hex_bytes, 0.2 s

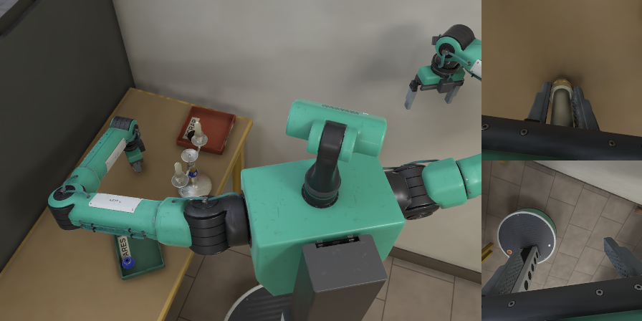R 520 976 919, 0 100 0, 98 0 17, 110. L -391 1372 989, 1 100 1, -45 -1 89, 30. Base. Camera 2207, -1 81 59, 100 1 0

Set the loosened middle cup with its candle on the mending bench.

8008008008008008000007FA802800800800800966800800800
